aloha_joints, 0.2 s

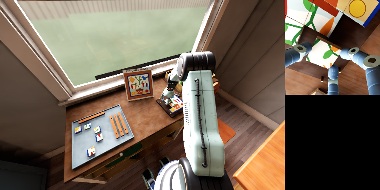R joints 32 39 92 10 43 -131, 434 -285 52, -1 4 -100, -3 100 4, 44, tips 0 -46 146, 19 12 148, -18 13 148. Torso joints 248. Base. Camera 45 172 717, 61 -33 -72, -48 -88 0
[0.566, 0.686, 1.606, 0.166, 0.758, -2.282, 0.31, 0.000, -0.046, 0.146, 0.019, 0.012, 0.148, -0.018, 0.013, 0.148, 0.248, 0.000, 0.000, 0.000]

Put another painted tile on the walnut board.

[0.564, 0.705, 1.606, 0.169, 0.738, -2.284, 0.20, 0.000, -0.042, 0.146, 0.017, 0.010, 0.148, -0.018, 0.010, 0.147, 0.248, 0.000, 0.000, 0.000]
